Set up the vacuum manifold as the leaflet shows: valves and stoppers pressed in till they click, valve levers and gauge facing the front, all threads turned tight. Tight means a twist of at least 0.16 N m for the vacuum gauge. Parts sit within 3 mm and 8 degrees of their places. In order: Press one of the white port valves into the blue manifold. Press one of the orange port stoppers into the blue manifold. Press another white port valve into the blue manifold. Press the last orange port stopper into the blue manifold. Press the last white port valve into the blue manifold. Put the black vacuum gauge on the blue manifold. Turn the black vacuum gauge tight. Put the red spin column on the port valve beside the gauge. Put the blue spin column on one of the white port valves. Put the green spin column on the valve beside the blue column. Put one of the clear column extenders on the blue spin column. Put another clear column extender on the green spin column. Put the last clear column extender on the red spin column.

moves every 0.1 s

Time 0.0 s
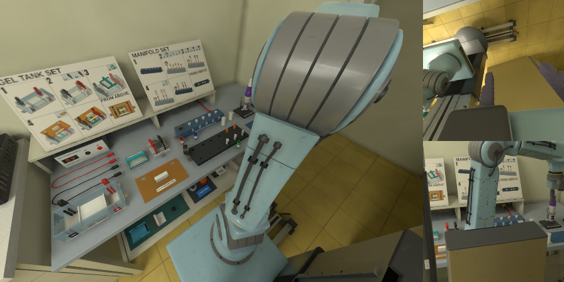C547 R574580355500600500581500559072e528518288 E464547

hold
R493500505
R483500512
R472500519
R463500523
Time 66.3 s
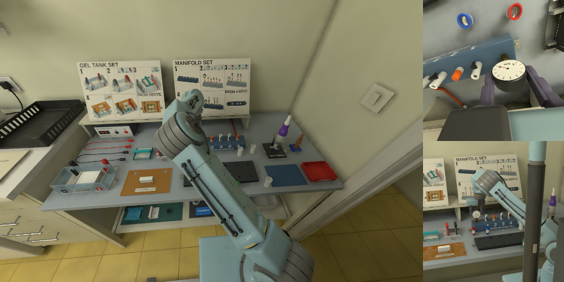C544 R481636399499600500400499500050e483565320 E496544

R501498501500500500500
hold
hold
R501500499500500500505
R503500499
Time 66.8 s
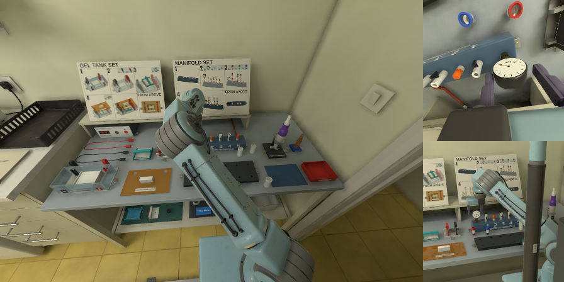C544 R481635399499600500400499500065e484565320 E496544

R505500500500498500500
R504500504500488500500
R501500507500476500500
R498500510500461500500
R495500512500451500500
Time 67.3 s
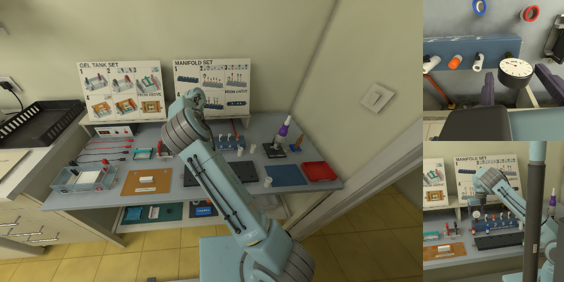C544 R483635401499600500403499475065e488564323 E496544

R491500513500446499500
R489500511500444499500
R487500508500444500500
R487500506500445500500
R485500502500445500500
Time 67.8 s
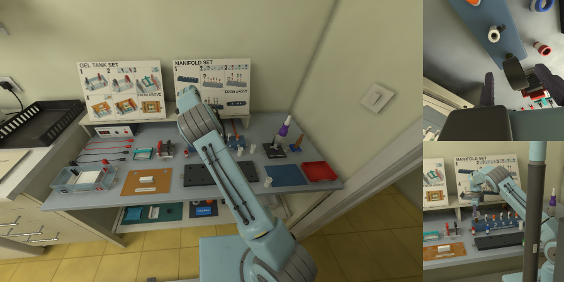C544 R476635407500600500482500402065e495564330 E496544

R485501499500445499500
R485500495500445499500
R486501493500444500500
R489500490500445500500
R491500488500445499500e505492496
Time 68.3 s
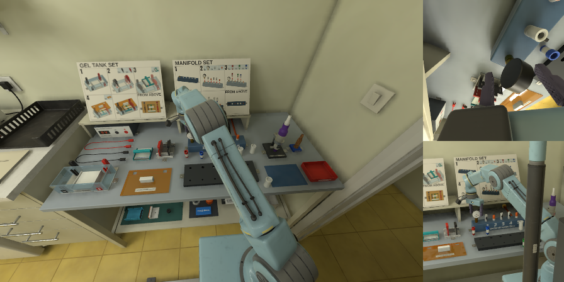C544 R469635404500600501576500435065e500562331 E496544

R493500486500445499500e506490495
R496501485499444500500
R501499486500445500500
R502500486500445500500
R505500486500445500500
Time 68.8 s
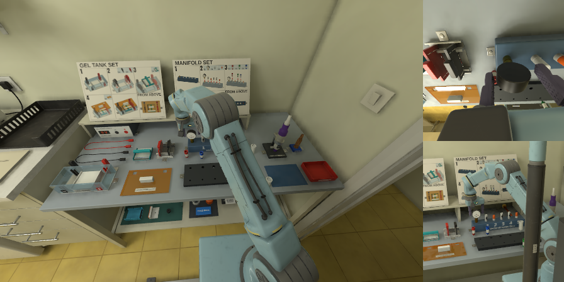C544 R467635397500600501597500524065e506556330 E496544

R509500487500446499500
R511500489500446499500
R512500492500445500500
R514501495500446500500
R514500497500447500500
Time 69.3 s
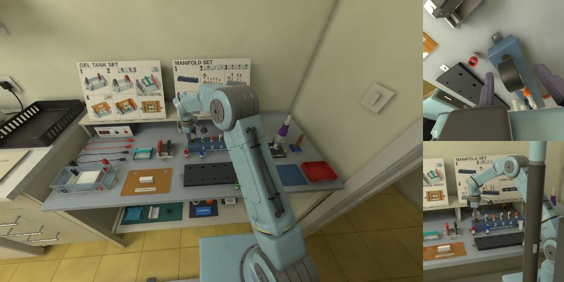C544 R474635392499600501519499598065e517550330 E496544

R514500501500448500500
R514500504500448500500
R513500506500448500500
R511500508500448499500
R509500510500449499500
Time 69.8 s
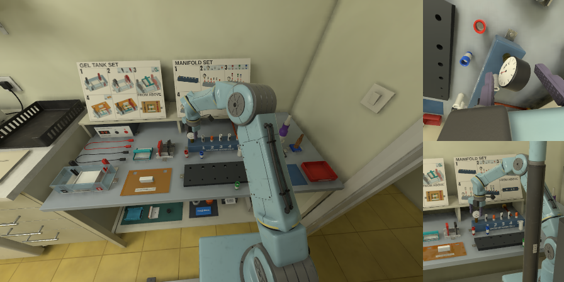C544 R481635394499600501429499570065e528551335 E496544

R507501512499449500500
R505501512499455500500e517513515
R503500510500463500500e513512513
R499500506500476500493
R494500503500489500500
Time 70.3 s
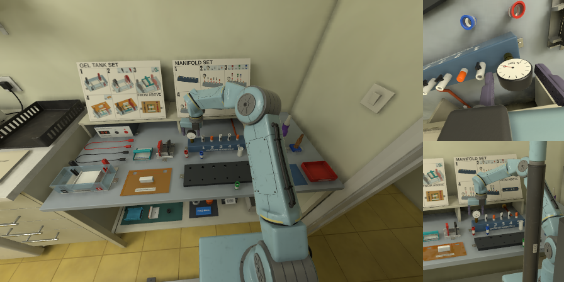C544 R483635399499600500400499503065e534557341 E496544

R493500501500497500460
R496500500500500500460
R498500500500500500460
R499500500500500500490
R499500500500501500490
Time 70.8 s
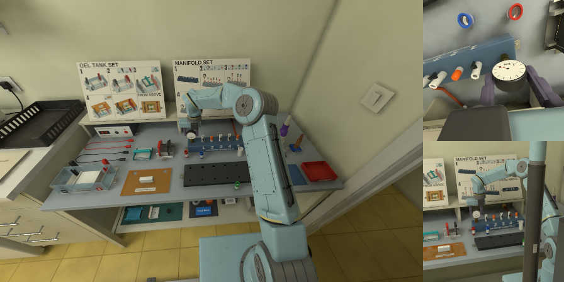C544 R481635399500600500400500500049e533558341 E496544

R499500500500501500490
hold
hold
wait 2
R499500498500511500500
R499500495500523500500
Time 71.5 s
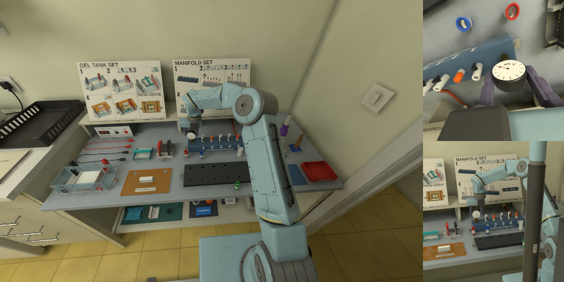C544 R481635399500600500400500506049e533557341 E496544

R498500493500535500500
R496500492500544500500
R494500492500550500500
R492500493500552500500
R490500494501552500500
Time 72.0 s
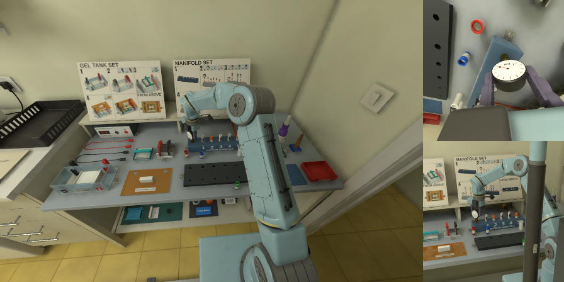C544 R479635394500600500443500582049e528553337 E496544

R489500496501551500500
R488500499501551500500
R488500501501552501500
R488500504501552500500
R488500506501551500500
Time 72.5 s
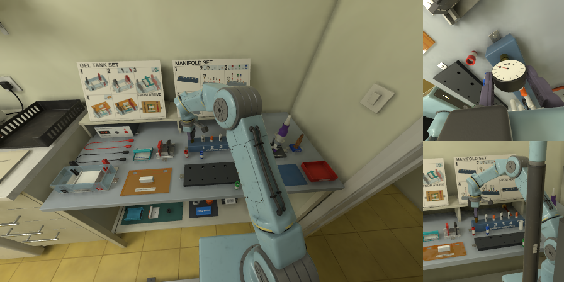C544 R473635393500600500535500594049e518552332 E496544

R489500509501551500500
R490500511501551500500
R492499512501550500500
R494499514502550500500
R497499515502550500500
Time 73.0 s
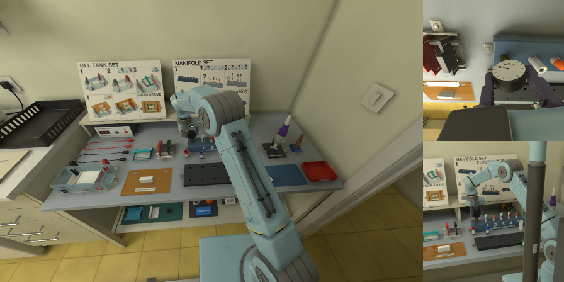C544 R469635397500600500597500524049e509555331 E496544

R499499515501550500500
R501499515501551500500
R503499515501551500500
R506499514501550499500
R508499513501551499500
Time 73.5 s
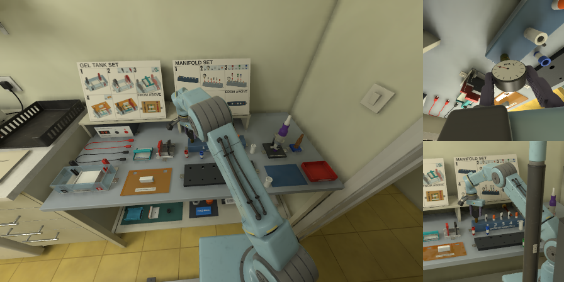C544 R470636402500600500576500435049e502560331 E496544

R510499511501551499500
R511499510501551499500
R512498507501551499500
R513498505501551499500
R513498502500552499500
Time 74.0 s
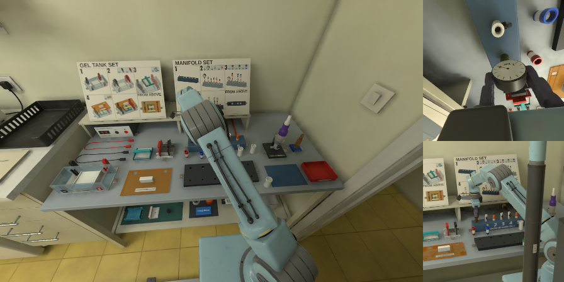C544 R475636405500600500491500400049e497562330 E496544

R513498500500551500500
R512498498500552500500
R511498496500551500500
R509498495500547500500
R507498495500540500500
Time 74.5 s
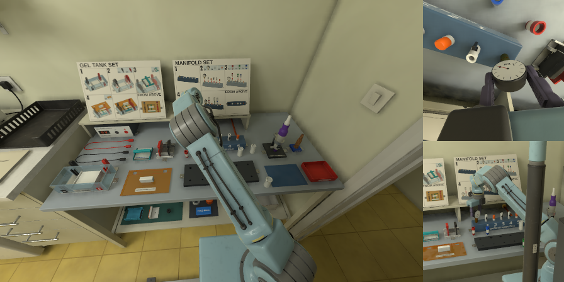C544 R480636402500600500416500446049e492562325 E496544

R505498496500532500500
R504498496500527500500
R502498497500521500500
R502498498500518500500
R501498498500515500500
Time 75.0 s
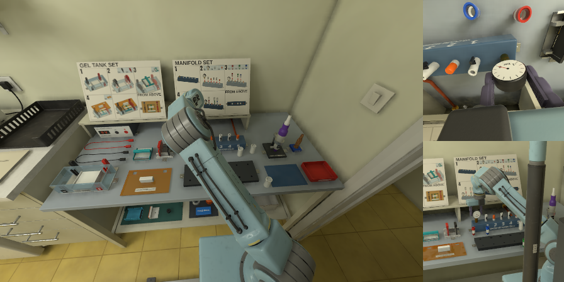C544 R481636400500600500401500484049e487563322 E496544

R501498499500512500500
R501498500500508501500
hold
hold
R502497501500502500510
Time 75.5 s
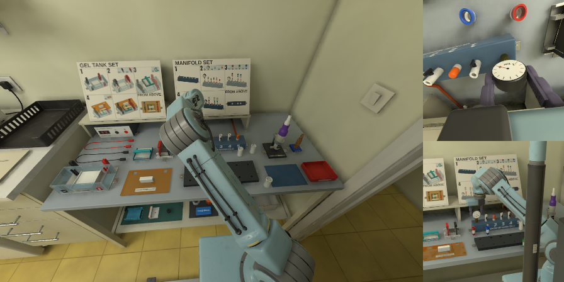C544 R481636400500600500400500492049e486563321 E496544

R503497501500502500511
R502498500500501501500
R500500499500500501505
R502500499
R504498500
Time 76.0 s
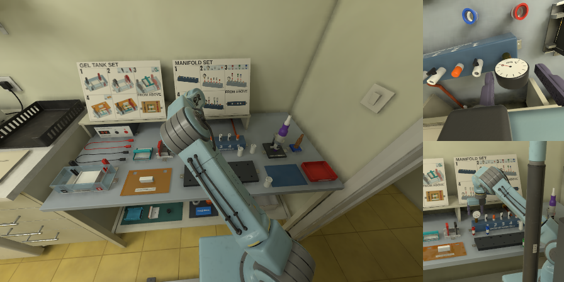C544 R482635400499600500400499493065e487562321 E496544

R504488501
R501477500500498500469
R497469496500488500500
R493468492500475500500
R489478489500463499500
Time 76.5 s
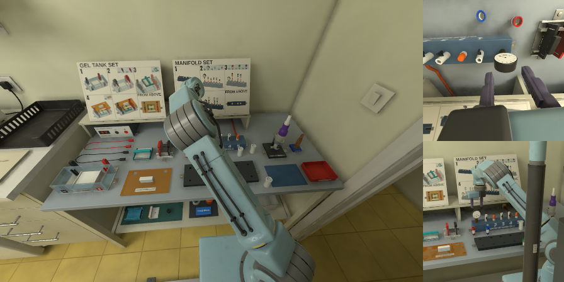C544 R481622398499600500406499467038e491556319 E496544

R487492488500456499500
R486502487500453499500
R486506487500453500500
R485509486500453500500
R486511486500453500500
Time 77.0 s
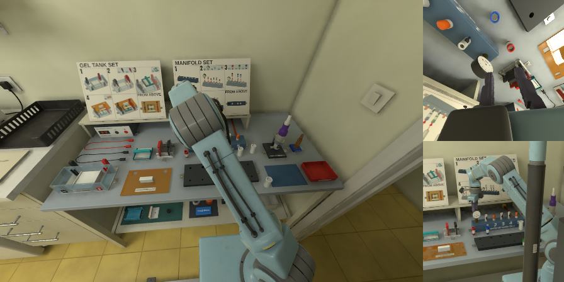C544 R474623391500600501457501410034e495550315 E496544

R486515486500453500500
R487520488500455499500
R489529490500462499500
R491535492500472500500
R495531496500485500500
